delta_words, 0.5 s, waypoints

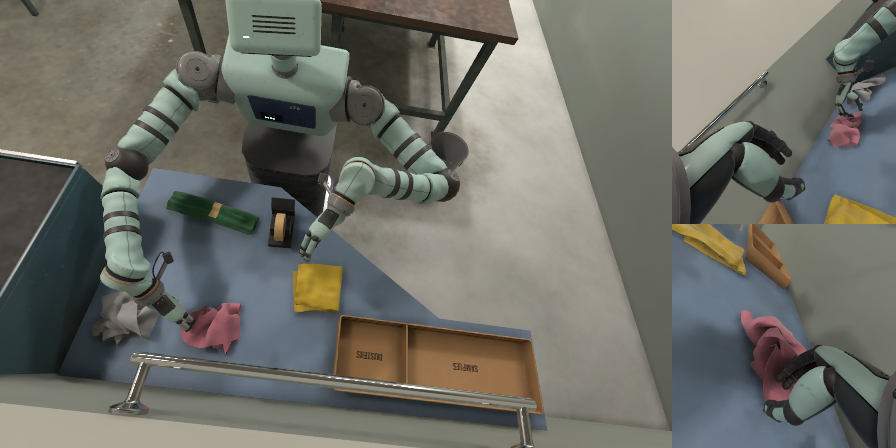R -297 855 127, 3 100 -3, 70 -4 -71, 25, tips 13 20 104, 18 58 105, 3 58 105. L 16 673 256, -23 90 -36, 48 43 77, 29, tips 12 -18 104, 18 -60 105, 3 -60 105. Base. Camera 875, 10 90 43, 99 -11 0

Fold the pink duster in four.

R left 3 down 1 near 11 tipnear 4 ccw 11 tipright 4 close 3t500502500i500499500m500498500 L right 0t500500500i500500500m500500500 B500500500
